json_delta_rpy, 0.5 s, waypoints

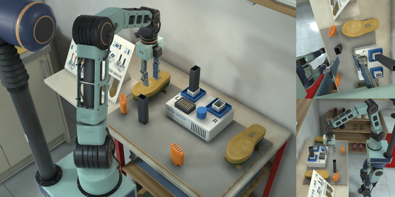R 468 194 252, 1 0 -100, 100 7 1, 52. Base. Camera -342 -641 1187, 51 54 -67, 71 -71 -3

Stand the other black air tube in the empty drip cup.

{"arm": {"position": {"x": -39.1, "y": 16.4, "z": -40.8}, "rotation": {"roll": 0.2, "pitch": 0.7, "yaw": 0.5}}, "base": {"forward": 0.1, "left": 0.0, "turn_left": 0.0}}
